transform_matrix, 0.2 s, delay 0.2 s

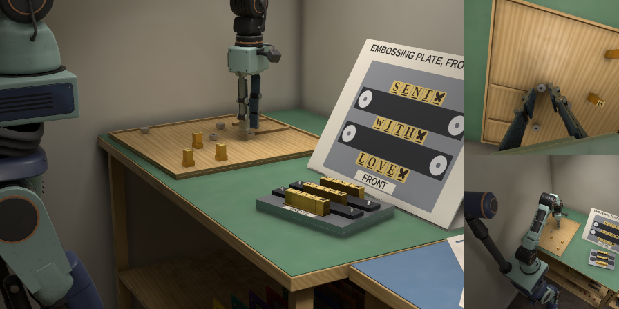R 568 101 52, -1 0 -100, -86 -51 1, 32. Base. Camera -292 -1476 498, 44 85 -28, 89 -46 -2
matrix: 0.508 -0.861 -0.008 0.568 -0.862 -0.508 0.000 0.101 -0.004 0.007 -1.000 0.052; gripper: 0.032
base: 0.000 0.000 0.000

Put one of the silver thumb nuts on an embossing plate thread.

matrix: 0.508 -0.862 -0.007 0.569 -0.862 -0.508 0.000 0.100 -0.003 0.006 -1.000 0.031
